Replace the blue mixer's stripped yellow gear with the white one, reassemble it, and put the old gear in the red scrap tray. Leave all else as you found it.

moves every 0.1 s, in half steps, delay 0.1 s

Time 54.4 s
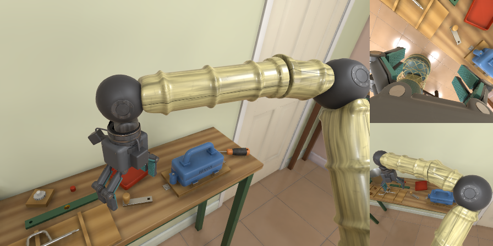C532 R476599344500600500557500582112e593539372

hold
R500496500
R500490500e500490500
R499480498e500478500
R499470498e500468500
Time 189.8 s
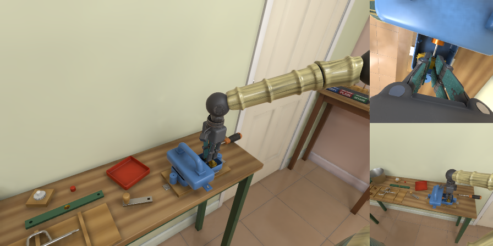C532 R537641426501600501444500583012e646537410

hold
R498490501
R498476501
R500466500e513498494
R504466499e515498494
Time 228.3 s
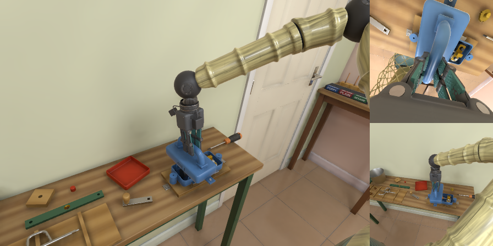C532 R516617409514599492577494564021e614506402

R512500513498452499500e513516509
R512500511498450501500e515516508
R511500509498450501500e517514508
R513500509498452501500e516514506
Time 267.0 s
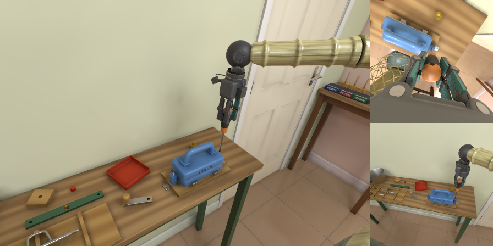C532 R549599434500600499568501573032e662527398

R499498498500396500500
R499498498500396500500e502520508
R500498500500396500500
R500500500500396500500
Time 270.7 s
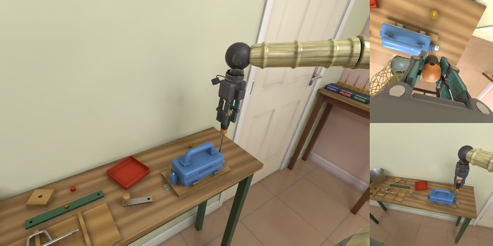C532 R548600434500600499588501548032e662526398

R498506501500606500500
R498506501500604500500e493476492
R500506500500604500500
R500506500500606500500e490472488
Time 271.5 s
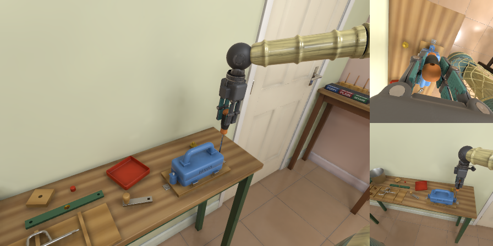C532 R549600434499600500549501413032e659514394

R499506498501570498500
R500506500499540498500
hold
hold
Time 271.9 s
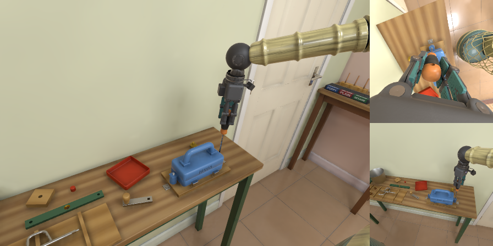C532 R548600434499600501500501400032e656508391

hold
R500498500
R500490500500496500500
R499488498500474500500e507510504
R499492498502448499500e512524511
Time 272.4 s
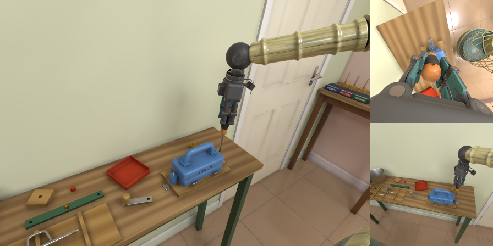C532 R548599434499600501500501400032e656508391

R499498498500422500500e515532514
R498500501500404500500
R498500499500398500500e513536515
R499498498500398500500
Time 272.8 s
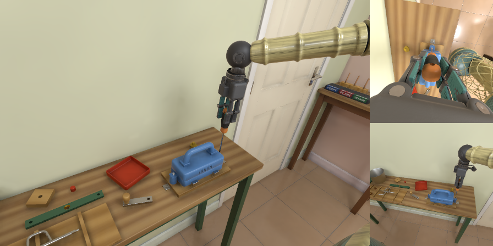C532 R548599434499600501552501415032e659514393

R501498498500396500500e512536513
R499498498498396501500
R499500498498396501500e508528512
R498498499500396500500
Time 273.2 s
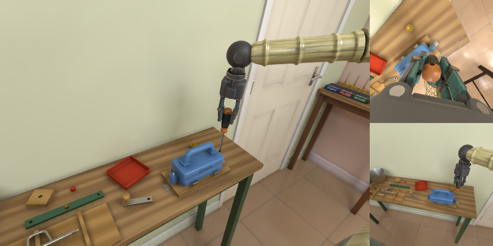C532 R549599434499600499597501476032e661521396

R499498498500398500500e505526511
R499498498500398500500
R501500498501396502500
R499498498501396502500e506522507
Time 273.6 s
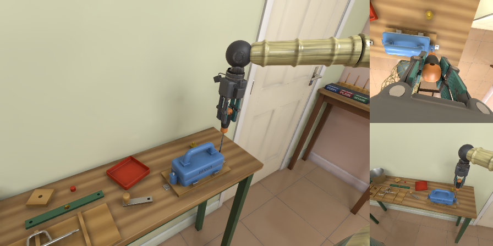C532 R549599434500600499586501551032e662526398

R499498498500396500500
R500500500500396500500e500518508
R499498498500396500500
R499498498500398500500e502518508
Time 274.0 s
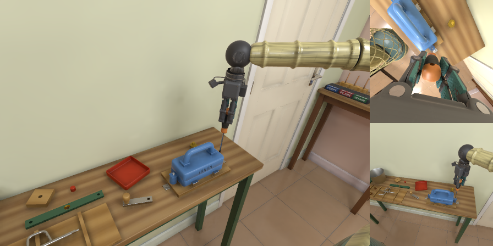C532 R549599434500600499525501597032e663530400

R499498498500396500500
R500500500500396500500
R500498500500396500500e504518505
R499498498500398500500
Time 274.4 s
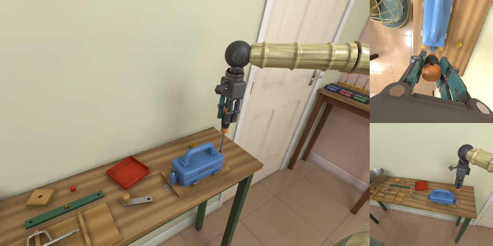C532 R549599434502600499449501586032e663533401

R499500498500396500500
R498498499501398502500
R498498499501414502500e503514503
R499498498500432500500
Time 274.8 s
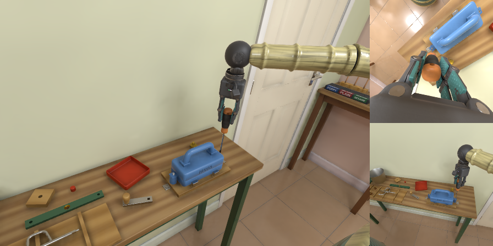C532 R549599434502600501404501526032e664536402

R500500500500460500500
hold
hold
hold
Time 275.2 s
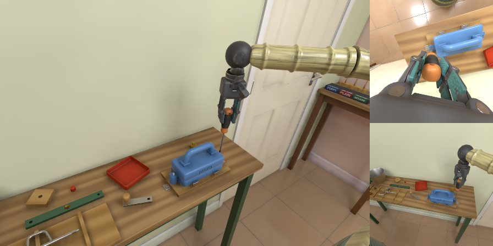C532 R549599434501600501400501494032e664538402

R499502498
R499508498
R499510498
R499508498499504498500
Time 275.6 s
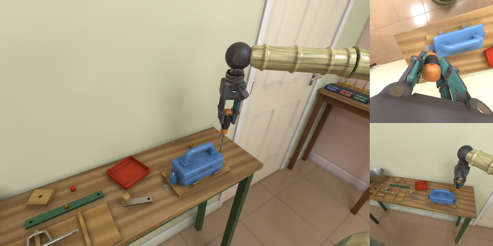C532 R549600434501600501400501495032e664538402

R499506498499526498500
R500506500499554498500e496498501
R500506500499580498500
R500506500498596499500
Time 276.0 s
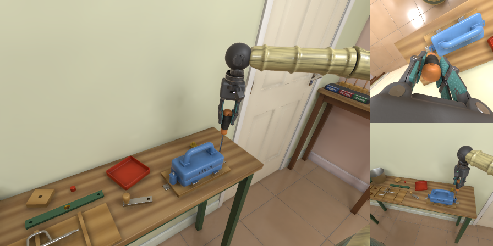C532 R549600434501600501402501522032e664538402

R499506498499602498500e496490499
R499506498499604498500
R499506498499606498500
R499506498500606500500e499490496
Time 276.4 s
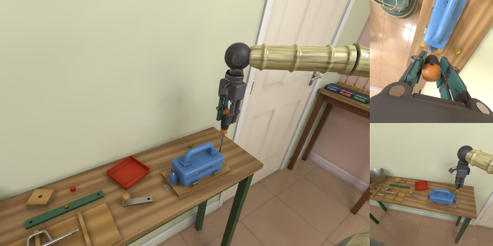C532 R549600434501600500444501583032e663535402

R499506498500606500500
R500506500498606501500
R498506501498604499500e497486497
R498506499499606498500
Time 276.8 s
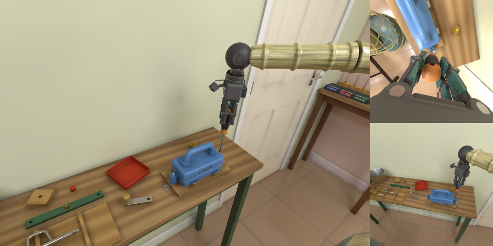C532 R549600434500600499519501598032e663532400

R498506499500606500500e498486494
R499506498500604500500
R500506500500604500500e500488494
R498506501500606500500
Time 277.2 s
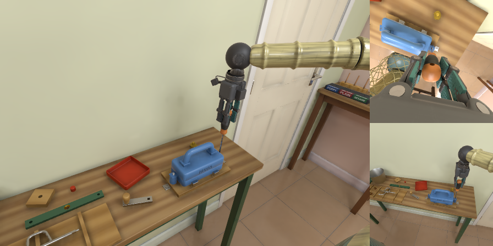C532 R549600434499600499583501556032e662528399

R498506501500606500500
R500506500500606500500e495480491
R500506500500606500500
R500506500500604500500e493478492
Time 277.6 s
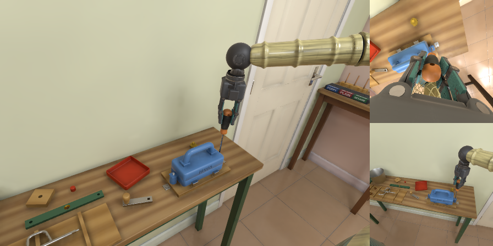C532 R549600434499600499598501481032e662523397

R498506501500604500500
R498506499501606498500e489472491
R499506498501606498500
R500506500500602500500e488468487
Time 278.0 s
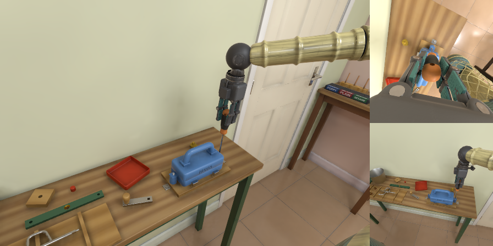C532 R548600434499600501556501417032e660518395

R500506500500588500500
R500506500499570498500e487476491
R500506500499540498500
R500506500500514500500
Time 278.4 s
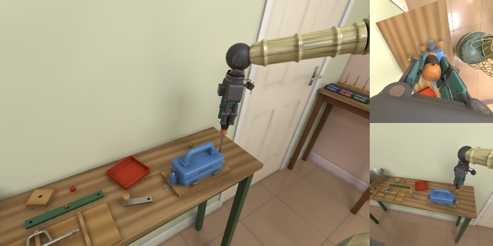C532 R548600434499600501501501400032e657511392

hold
hold
R499498498
R498490499500496500500
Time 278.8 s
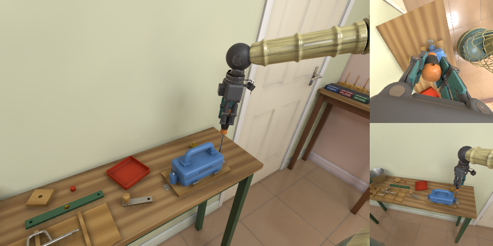C532 R548600434499600501499501400032e657511392

R499488498500474500500
R499492498500446500500e509518508
R500498500500422500500e513532515
R498500501500406500500
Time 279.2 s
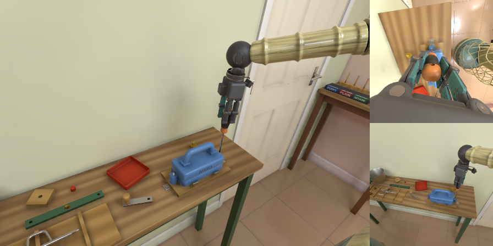C532 R548599434499600501527501404032e658512392

R500500500500398500500e513536515
R499498496500396500500
R499498496500398500500e512532511
R499498498500396500500
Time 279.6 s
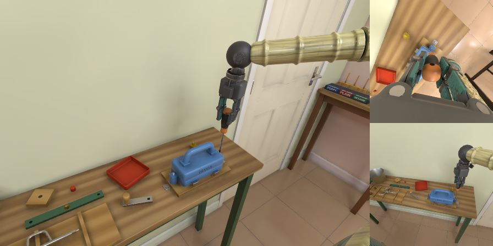C532 R548599434499600500586501449032e661519395

R500500500500396500500e507528510
R499498498500398500500
R499498498498398501500e505526511
R499498498498396501500
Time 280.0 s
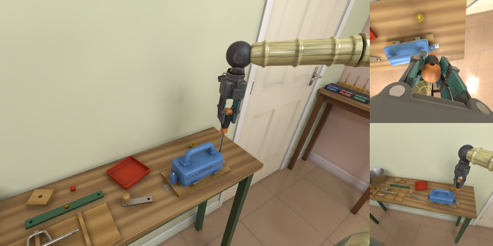C532 R548599434499600499597501524032e662525398

R501500498500396500500
R499500498501396502500e504518507
R499498498501396502500
R500498500500396500500e502520508
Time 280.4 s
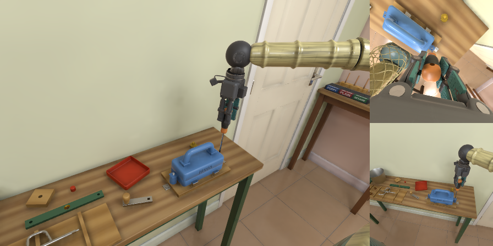C532 R549599434500600498552501585032e663529400

R499498498500398500500
R499500498500396500500
R499500498500396500500e502516506
R499498498500398500500
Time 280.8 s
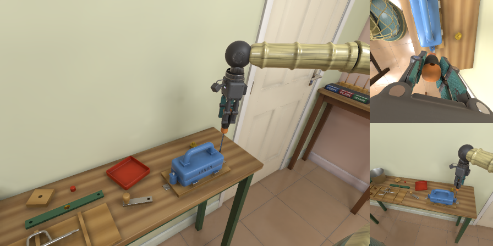C532 R549599434501600499476502597032e663533401

R500498500500398500500
R500498500501396502500e503514503
R498498499501396502500
R499498498500400500500e502516506
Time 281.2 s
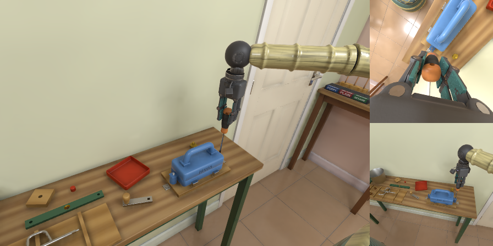C532 R549599434501600500415501553032e663536402

R500498500500414500500
R500500500500432500500
R499498498500462500500
R498498499500486500500
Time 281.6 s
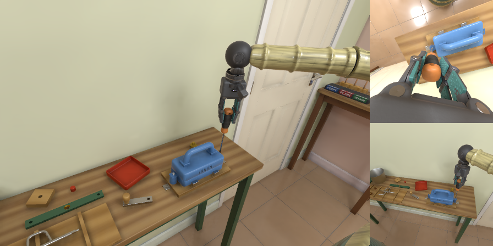C532 R549599434501600501400501497032e664538403

hold
hold
R499504498
R499508498
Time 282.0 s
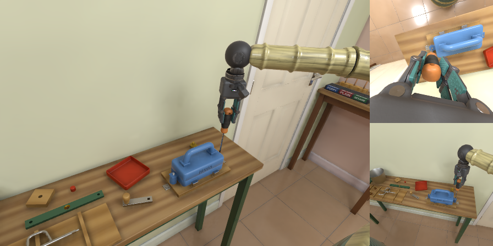C532 R549599434501600501400501494032e664538403

R499510498
R499508498500504500500
R501506498499526498500
R499506498499554498500e496498501
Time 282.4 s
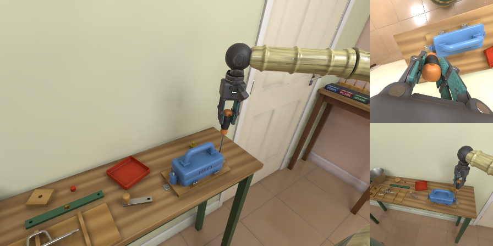C532 R549600434501600501400501498032e664539403

R499506498499580498500
R500506500498596499500
R500506500498604499500e496492499
R499506498499606498500
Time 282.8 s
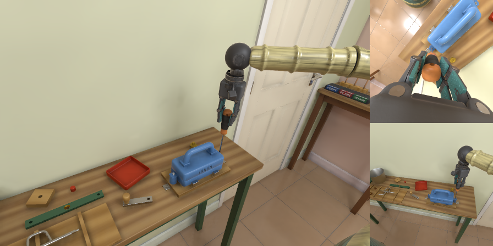C532 R549600434501600500417501556032e664537402

R499506498499606498500
R499506498499606498500e497488497
R499506498499604498500
R498506499498604499500
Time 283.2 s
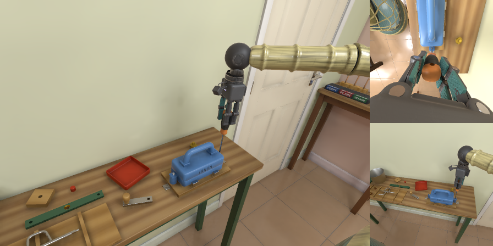C532 R549600434501600500481501598032e663534401

R498506499500604500500e497488497
R499506498500604500500
R500506500500606500500
R498506501498606501500e498486494
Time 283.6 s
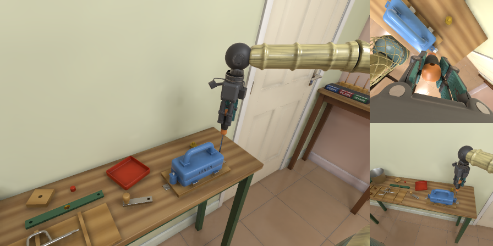C532 R549600434500600499555501584032e663531400

R498506501500606500500
R498506501500604500500e498486494
R498506501500604500500
R500506500500606500500e498482492
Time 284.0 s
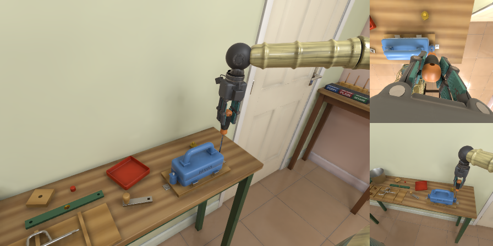C532 R549600434499600499598501521032e662527399

R500506500500606500500
R500506500500606500500e493478492
R498506501501606498500
R498506501501604498500e489472491
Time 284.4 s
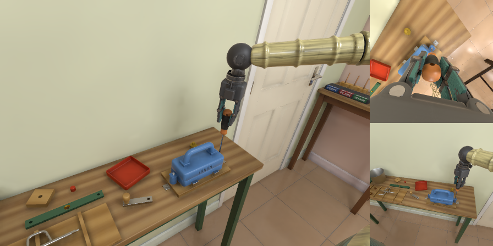C532 R549600434498600500584501445032e662522397

R500506500501604498500
R500506500500602500500e486470489
R500506500500590500500
R499506498499570498500e487476491
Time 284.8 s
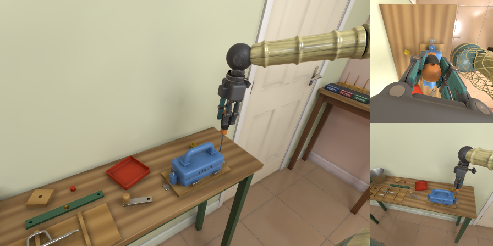C532 R549600434498600501524501403032e659516394

R499506498499540498500
hold
hold
R500498500
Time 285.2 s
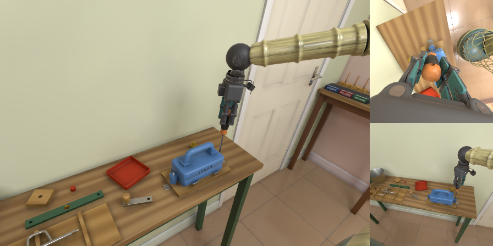C532 R548600434499600501499501400032e658512393

R498490499499496498500
R498488499499474498500e503506503
R498492499502448499500e509518508
R499498498500422500500e514528511
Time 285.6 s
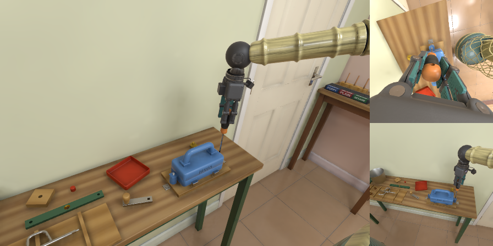C532 R548599434500600501513501401032e658513393

R500498500500404500500
R500498500500400500500e514534513
R499498496501398502500
R499500496498396501500e510530512
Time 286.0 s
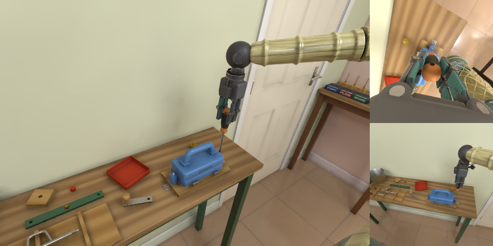C532 R548599434499600501574501433032e660519395

R499498498500396500500
R500498500500396500500e507526510
R499498498500396500500
R499500498500396500500e505522509
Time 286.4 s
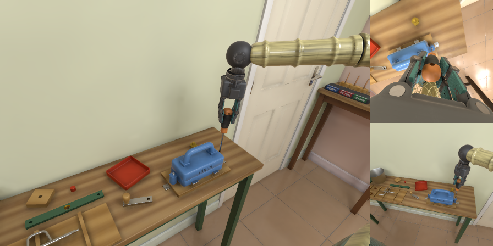C532 R548599434499600499600501505032e662525398

R499500498500398500500
R499498498500398500500e504520507
R499498498500396500500
R501498498500396500500
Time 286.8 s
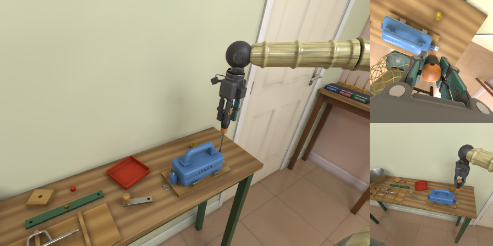C532 R549599434500600499568501574032e663529399

R500498500500396500500e502518508
R500500500500396500500
R500500500498398501500
R499498498498398501500e502516506
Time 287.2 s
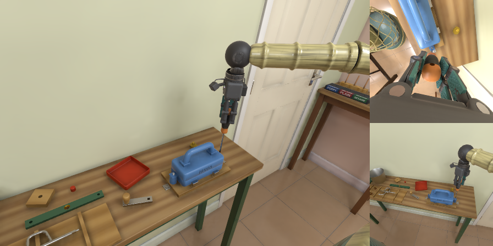C532 R549599434501600499496501600032e663533401

R499496498501396502500
R499500498501396502500
R499498498500396500500e501514504
R498498501500396500500
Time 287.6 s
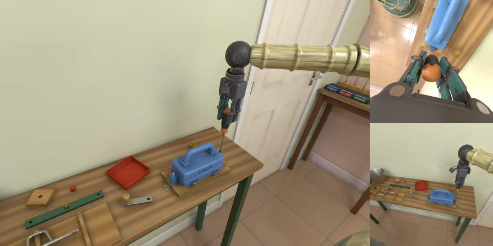C532 R549599434501600499427501568032e664536402

R498500501500400500500
R499498498500414500500
R499498498500432500500e503512503
R499498498501462502500
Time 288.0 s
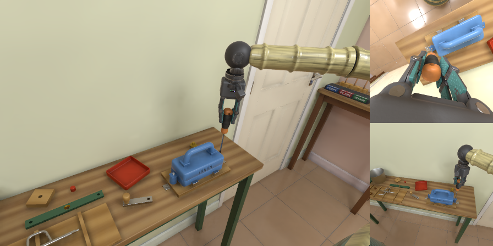C532 R549599434502600500400502506032e664538402

R500500500500488500500
R498498499500498500500
hold
hold
